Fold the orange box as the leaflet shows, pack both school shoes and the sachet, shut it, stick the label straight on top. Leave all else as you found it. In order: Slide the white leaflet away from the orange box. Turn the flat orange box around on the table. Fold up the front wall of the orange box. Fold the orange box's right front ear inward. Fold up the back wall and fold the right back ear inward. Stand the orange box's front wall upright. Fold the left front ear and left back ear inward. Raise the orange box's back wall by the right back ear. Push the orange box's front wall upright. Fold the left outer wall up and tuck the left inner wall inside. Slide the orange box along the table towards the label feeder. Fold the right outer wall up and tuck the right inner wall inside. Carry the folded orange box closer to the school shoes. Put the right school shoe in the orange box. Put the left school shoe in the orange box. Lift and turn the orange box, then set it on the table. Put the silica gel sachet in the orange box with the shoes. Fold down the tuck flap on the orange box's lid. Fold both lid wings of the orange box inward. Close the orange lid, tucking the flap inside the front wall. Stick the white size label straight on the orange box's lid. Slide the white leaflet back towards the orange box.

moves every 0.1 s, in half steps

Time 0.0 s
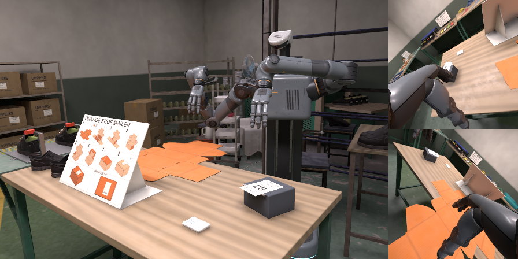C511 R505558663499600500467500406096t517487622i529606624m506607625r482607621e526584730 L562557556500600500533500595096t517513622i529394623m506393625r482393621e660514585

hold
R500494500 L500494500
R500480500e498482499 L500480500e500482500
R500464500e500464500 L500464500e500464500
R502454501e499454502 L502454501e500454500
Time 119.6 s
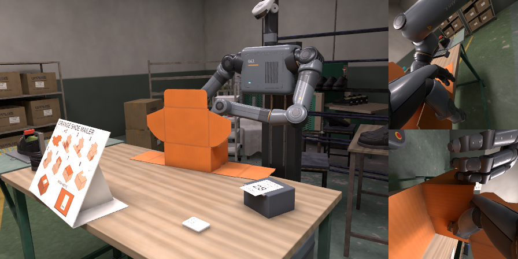C511 R469595611467565432590500456000t517538623i524552624m506552625r487551621e509550725 L502595638487599504595514474076t517500623i528408625m506407624r483407621e614561597

R497506498492500504500t504518493i499494497m500493496
R496508499492500504500t504517494
R496508499492500504500t503515494r500495497
R497508498489502504500t503514495i500494498
R497510498489502504500 L503500502r500501500
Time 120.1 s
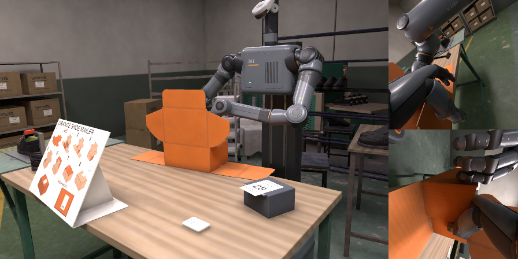C511 R469595610465561429590500456000t518538623i524553624m506552625r487551621e511552726 L502595638487599504595514474075t517500623i528408625m506407624r483406621e614561597

R496510499i500495499m500494497r500496498 L525496510
Rt502513496 L550496514
L569498496500498503500
L580502469501494506500
L589504445502494507500e612498470
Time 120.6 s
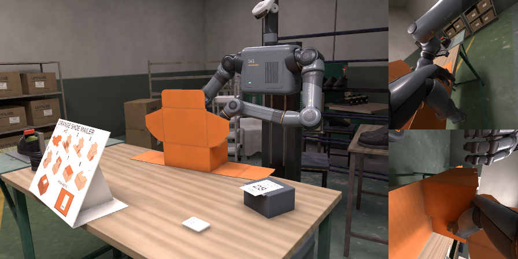C511 R469595610465560428590500456000t518538623i524553624m506552625r487551621e511552726 L519594635483598504596517476075t517500623i528408625m506407624r483407621e629564596

L597506431502494507500e625484466
L603506423502494507500e633472469
L604508421501494508500e638458476
L599508422501494511500
Rt501512496 L596508422502492514500
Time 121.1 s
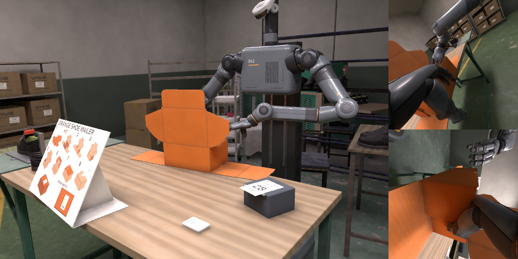C511 R469595610465560428590500456000t518538623i524553624m506552625r487551621e511552726 L546595615473596505595527482076t517500623i528408625m506407624r483407621e665555589

L593510423503492515500
L593512423504492518500
L591514419502492520500
L588516419502492520500
L585518417502492520500
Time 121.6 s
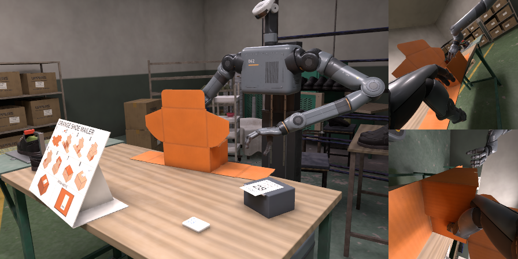C511 R469595610465560428590500456000t518538623i524553624m506552625r487551621e511552726 L571597594456590505589544490076t517500623i528408625m506407624r483407621e693533592

L581520416502492520500
L580524407502494520500
L579528399501496518500
L574534395501496518500
L566540402502496520500
